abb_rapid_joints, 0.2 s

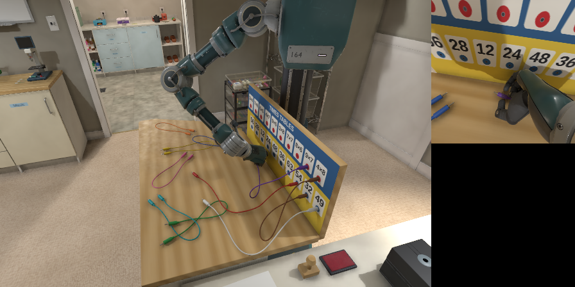R joints 15 56 -81 108 84 -58 -64, 81 -142 29, -48 -17 -86, -35 94 1, 12, tips 17 28 106, 17 67 107, 6 44 74, -10 40 66, -21 40 59. Torso joints 857. Base. Camera 963 -49 689, -80 -24 -55, -26 96 -4
MoveAbsJ [15.2,56.1,-80.7,107.8,83.7,-58.1,-63.6], vmax, fine, tool0;
g_MoveTo 12.2;
Set_thumb [16.9,28.0,105.9];
Set_index [17.3,66.7,107.3];
Set_middle [6.1,43.7,73.9];
Set_ring [-10.0,40.4,66.0];
Set_little [-21.1,39.5,59.5];
Set_torso [857.5];
Set_base [0.0,0.0,0.0];

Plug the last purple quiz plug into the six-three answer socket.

MoveAbsJ [14.9,55.8,-80.7,107.7,83.0,-57.5,-62.2], vmax, fine, tool0;
Set_thumb [16.5,28.2,105.8];
Set_index [17.4,66.1,107.0];
Set_middle [6.1,44.0,73.4];
Set_little [-21.6,39.5,58.9];
Set_base [-0.1,0.2,0.0];
